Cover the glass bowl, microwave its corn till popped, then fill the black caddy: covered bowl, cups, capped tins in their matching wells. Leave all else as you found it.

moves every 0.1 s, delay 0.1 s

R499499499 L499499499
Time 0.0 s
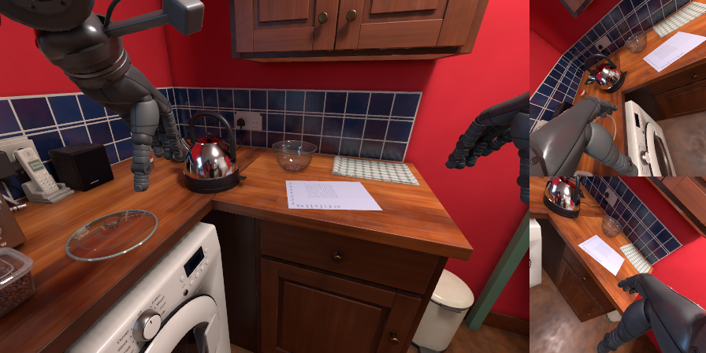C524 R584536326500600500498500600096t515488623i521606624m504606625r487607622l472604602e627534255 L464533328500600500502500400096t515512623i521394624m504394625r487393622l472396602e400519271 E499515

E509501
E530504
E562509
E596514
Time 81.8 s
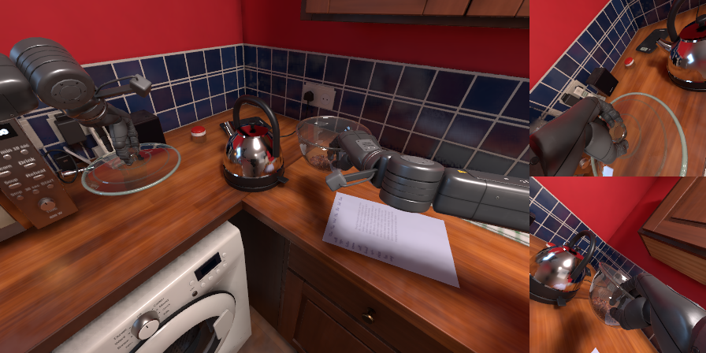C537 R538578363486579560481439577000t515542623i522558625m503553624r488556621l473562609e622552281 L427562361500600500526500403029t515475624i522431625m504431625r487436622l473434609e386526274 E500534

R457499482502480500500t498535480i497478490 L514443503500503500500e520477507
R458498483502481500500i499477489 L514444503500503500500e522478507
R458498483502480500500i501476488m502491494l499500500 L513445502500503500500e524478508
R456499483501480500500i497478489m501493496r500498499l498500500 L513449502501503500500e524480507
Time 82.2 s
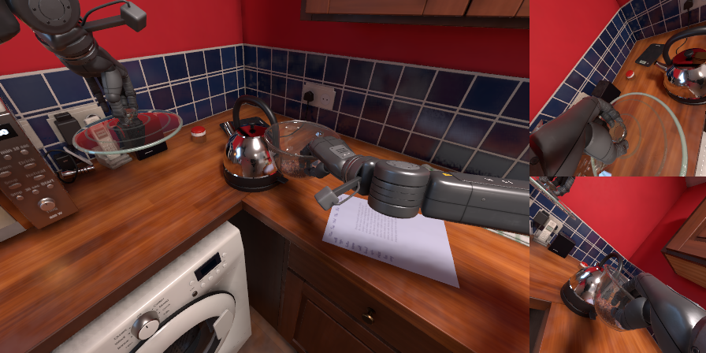C537 R522578357472579555463438570000t516542623i523558625m503552624r488554620l475561609e618551285 L432542363500600500522500402029t515475624i522431625m504431625r487436622l473434609e395516277 E500534

R459500485501481500500 L509460502501502500500e520484505
R461500486501482500500 L506473501
R469498489501485500500 L502486500
R480496492502491501500t498534480r501495498l501497499 L501493498
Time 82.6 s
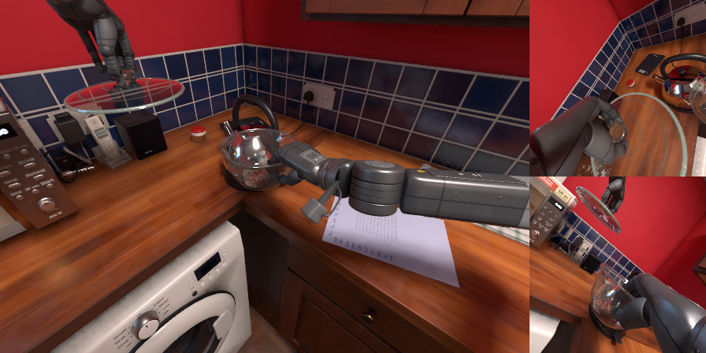C537 R505579350459579545445439558000t514543623i521558625m503554625r488556621l473563609e612549290 L436528364500600500519500402029t515475624i522431625m504431625r487436622l473434609e401511278 E500534

R491497494502496501500
hold
hold
R502497499501500502500 L501498499
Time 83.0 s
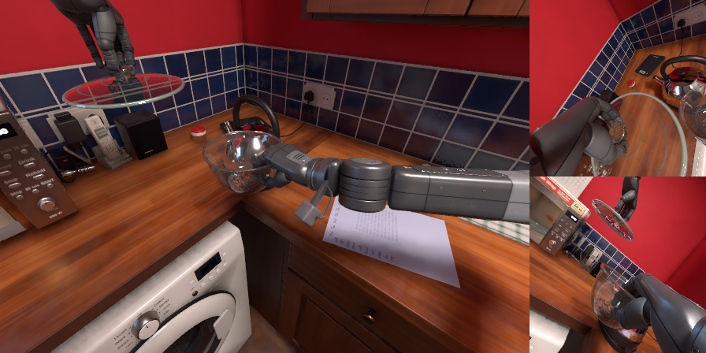C537 R501579349457579543442439554000t514542623i521558625m503553625r488555621l473562609e611549292 L436527364500600500519500402029t515475624i522431625m504431625r487436622l473434609e401511278 E500534

hold
R501497499502500502500
hold
hold
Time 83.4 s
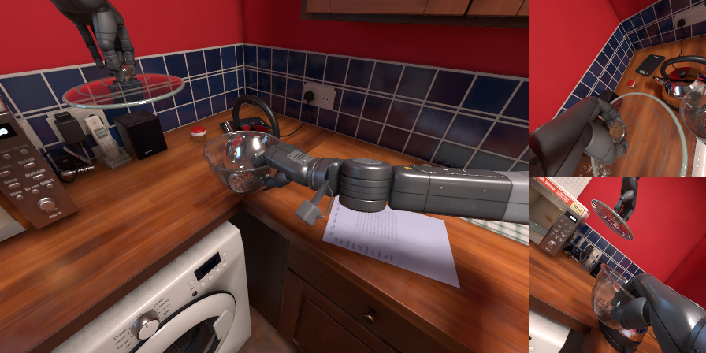C537 R501580349456579542443439554000t514542623i521558625m503553625r488555621l473562609e611550291 L436527364500600500519500402029t515475624i522431625m504431625r487436622l473434609e401511278 E500534

R501496498r500495498l500499500
hold
L501498498
R502496498r501494497l500498500
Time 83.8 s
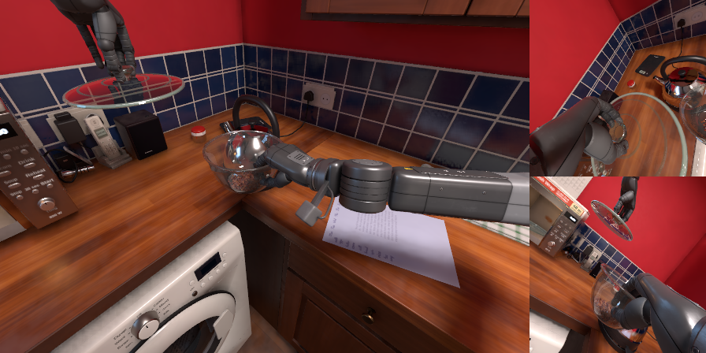C537 R501579349456579543443439554000t514542623i521558625m503554625r487555621l473562609e611550291 L436527364500600500519500402029t515475624i522431625m504431625r487436622l473434609e401511278 E500534

L501499498
hold
hold
hold
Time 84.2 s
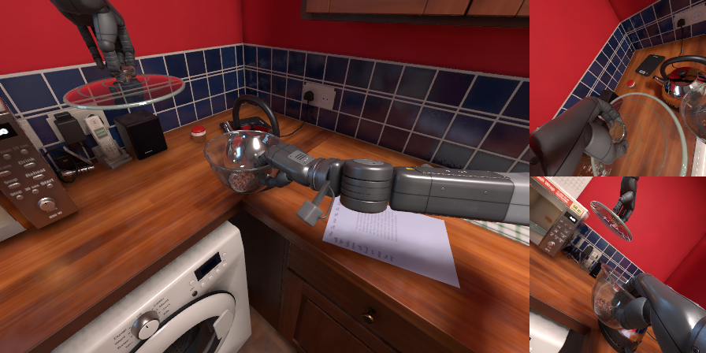C537 R501579349456579543443439554000t514542623i521558625m503553625r488555620l473562609e612550291 L436528364500600500519500402029t515475624i522431625m504431625r487436622l473434609e401511278 E500534

hold
hold
B500501503
B499502513
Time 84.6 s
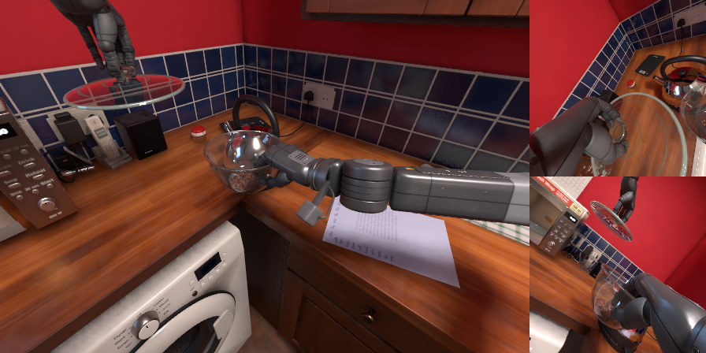C537 R501579349456579543443439554000t514542623i521558625m503553625r488555620l473562609e612550291 L436528364500600500519500402029t515475624i522431625m504431625r487436622l473434609e401511278 E500534

L500497498 B497505527
B496508542
Rt499534481m501493496l500497500 B494511554
B493513564
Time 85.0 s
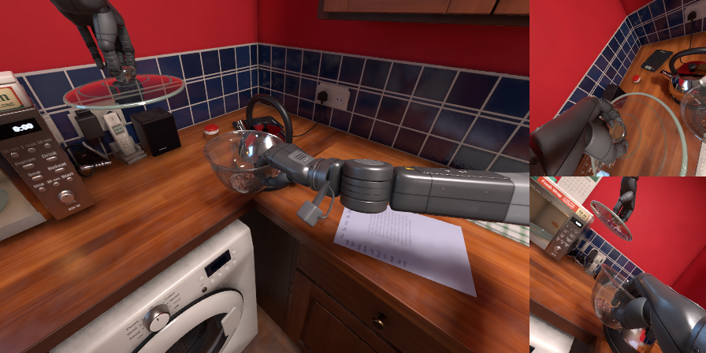C537 R501579349455579543443438554000t514542623i521558625m503553625r488555620l473562609e609550293 L436527364499600500519500402029t515475624i522431625m504431625r487436622l473434609e399511276 E500534

B492514571
L499498497 B492514575
Rr501494497l500497499 B492515577
B492514575
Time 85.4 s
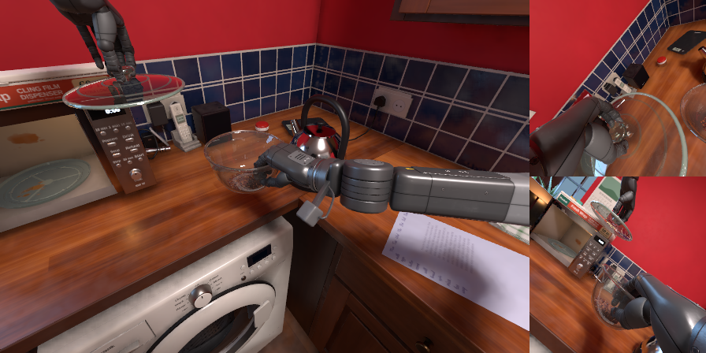C537 R501579348456579542443439554000t515542623i521558625m503553625r488554620l472561609e609550293 L436528363500600500519500402029t515475624i522431625m504431625r487436622l473434609e399511275 E500534

B492513571
B493512563
Li498515496m501508497 B495511553
B496508541
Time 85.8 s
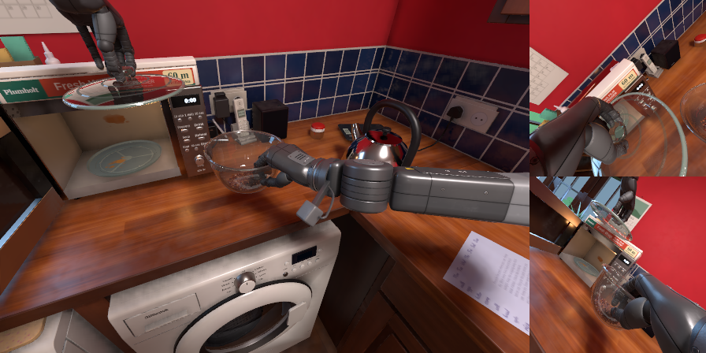C537 R501579349456579543443439554000t515542623i520558625m503553625r488554620l472560609e610550293 L436528364500600500519500402029t515475624i522431625m504431625r487436622l473434609e400511276 E500534

B497505528
B499502513
B502501510
B506501520
